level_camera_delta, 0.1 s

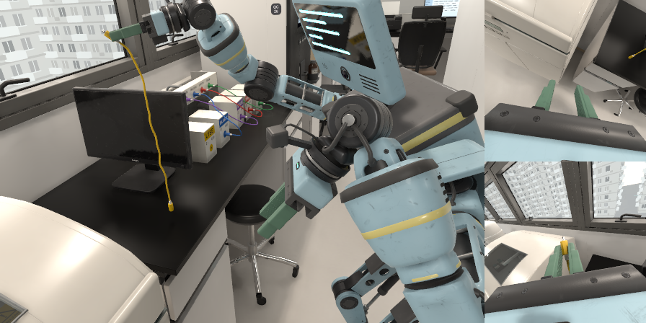R -305 89 867, -95 19 -26, -26 1 96, 13. L 21 337 451, -61 79 7, 11 -1 99, 38. Base. Camera 1504, -3 45 89, 100 6 0

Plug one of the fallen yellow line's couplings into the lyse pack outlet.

R500500500500500500488 L500500500 B500500500
